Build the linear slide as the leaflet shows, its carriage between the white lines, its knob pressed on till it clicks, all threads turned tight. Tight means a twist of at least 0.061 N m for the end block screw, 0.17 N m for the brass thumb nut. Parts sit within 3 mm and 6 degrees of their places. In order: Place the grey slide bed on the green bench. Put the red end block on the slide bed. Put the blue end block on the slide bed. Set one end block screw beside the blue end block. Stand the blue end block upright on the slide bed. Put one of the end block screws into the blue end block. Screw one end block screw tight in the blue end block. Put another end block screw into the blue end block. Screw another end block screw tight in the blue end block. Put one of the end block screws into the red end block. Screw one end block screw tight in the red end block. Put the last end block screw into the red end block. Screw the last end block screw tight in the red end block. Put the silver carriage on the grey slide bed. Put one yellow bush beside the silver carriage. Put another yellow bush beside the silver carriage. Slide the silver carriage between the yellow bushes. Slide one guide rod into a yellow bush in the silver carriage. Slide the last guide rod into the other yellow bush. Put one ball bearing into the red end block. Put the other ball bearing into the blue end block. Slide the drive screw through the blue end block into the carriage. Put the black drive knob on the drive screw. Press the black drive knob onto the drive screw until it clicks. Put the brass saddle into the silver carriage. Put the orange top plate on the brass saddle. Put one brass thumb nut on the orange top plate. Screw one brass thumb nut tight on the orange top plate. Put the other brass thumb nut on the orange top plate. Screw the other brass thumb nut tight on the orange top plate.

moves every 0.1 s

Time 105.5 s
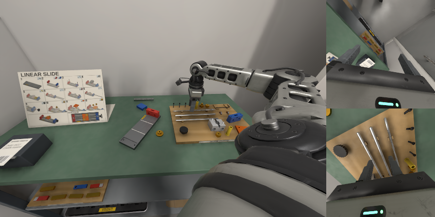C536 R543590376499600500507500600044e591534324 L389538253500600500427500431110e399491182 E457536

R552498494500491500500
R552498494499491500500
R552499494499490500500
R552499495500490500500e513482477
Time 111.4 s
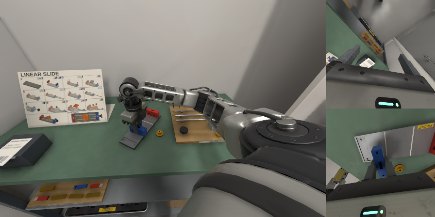C536 R469597339500600500538500592024e540556340 L389538253500600500427500431110e399491182 E457536

R468508475500506501500
R481505484500503501500
hold
hold
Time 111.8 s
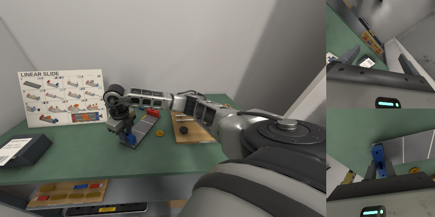C536 R460599332500600500544500590024e531559338 L389538253500600500427500431110e399491182 E457536

hold
R500500501497500503500
R499502502494501505500
R500503502494501504500
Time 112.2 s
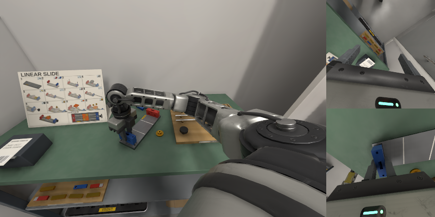C536 R460600332496600496544506590024e533559338 L389538253500600500427500431110e399491182 E457536

R500504500497500502500
R500503500
R500503500
R500503500
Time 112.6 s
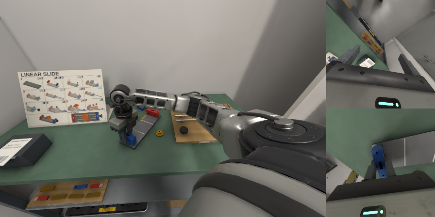C536 R460601332494600493544509589024e534560338 L389538253500600500427500431110e399491182 E457536

R500503500
R501502500
R502500500
R502500501501500499500
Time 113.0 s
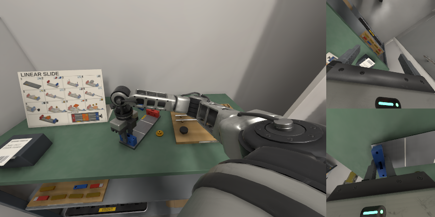C536 R461602332494600493544509589024e535561338 L389538253500600500427500431110e399491182 E457536

R501500500502500498500
R501501500504500496500
R500502499506500495500
R499503500
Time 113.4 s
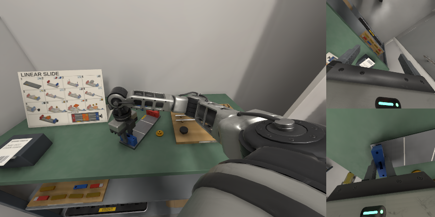C536 R461603332499600499544501590024e532560338 L389538253500600500427500431110e399491182 E457536

R499503500
hold
R500504500
hold
hold
R500502500
R500501500
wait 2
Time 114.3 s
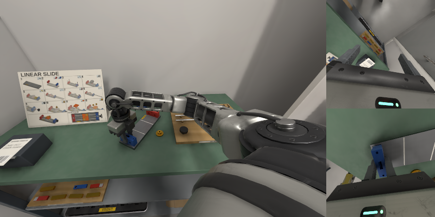C536 R461603332500600500544500590024e531560338 L389538253500600500427500431110e399491182 E457536

R500501499
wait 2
R499501499
R499501500
hold
R500500501500500499500
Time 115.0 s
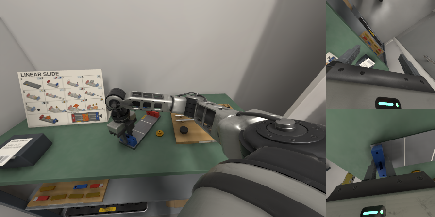C536 R460603332500600499544501590024e531560338 L389538253500600500427500431110e399491182 E457536

hold
hold
R501499501
hold
R502499501
